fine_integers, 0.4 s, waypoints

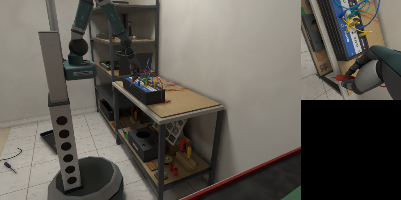R 386 -107 1009, -23 -38 -89, 86 35 -37, 2, tips 15 34 124, 16 57 125, 7 45 63. Base. Camera -73 -1338 1339, 40 85 -35, 91 -42 0
38583,-10729,100940,16364,25734,-7195,153,1496,3424,12385,1632,5656,12492,662,4497,6290,0,0,0

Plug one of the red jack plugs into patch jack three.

37694,-12043,110813,17091,26132,-7782,0,1794,5658,11531,2007,3608,11580,660,4496,6275,4,0,5
